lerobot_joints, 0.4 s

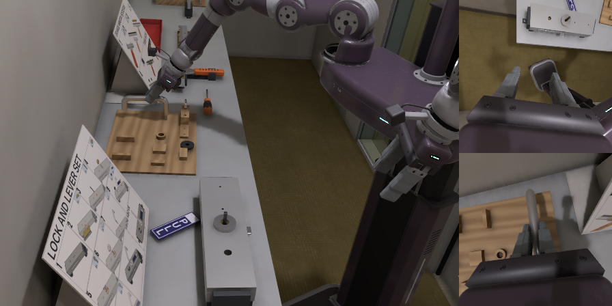R joints 61 98 -26 77 90 19 61, 412 -679 93, 52 -27 -81, -45 -89 1, 18. L joints 28 -18 49 106 31 44 98, 348 252 381, 22 -29 -93, -53 -84 14, 60. Torso joints 924. Base. Camera 969 685 879, -46 -69 -56, -86 50 8
{"right_j1.pos": 61.2, "right_j2.pos": 98.3, "right_j3.pos": -26.1, "right_j4.pos": 76.6, "right_j5.pos": 90.0, "right_j6.pos": 18.8, "right_j7.pos": 60.9, "right_grip.pos": 19, "left_j1.pos": 28.5, "left_j2.pos": -18.0, "left_j3.pos": 49.1, "left_j4.pos": 106.5, "left_j5.pos": 31.1, "left_j6.pos": 43.6, "left_j7.pos": 97.8, "left_grip.pos": 63, "t1.pos": 923.7, "forward.pos": 0.0, "left.pos": 0.0, "turn_left.pos": 0.0}

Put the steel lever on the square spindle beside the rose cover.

{"right_j1.pos": 61.1, "right_j2.pos": 95.6, "right_j3.pos": -26.1, "right_j4.pos": 79.4, "right_j5.pos": 89.9, "right_j6.pos": 18.8, "right_j7.pos": 61.0, "right_grip.pos": 0, "left_j1.pos": 28.5, "left_j2.pos": -18.0, "left_j3.pos": 49.1, "left_j4.pos": 106.5, "left_j5.pos": 31.1, "left_j6.pos": 43.6, "left_j7.pos": 97.8, "left_grip.pos": 63, "t1.pos": 923.8, "forward.pos": 0.0, "left.pos": 0.0, "turn_left.pos": 0.0}
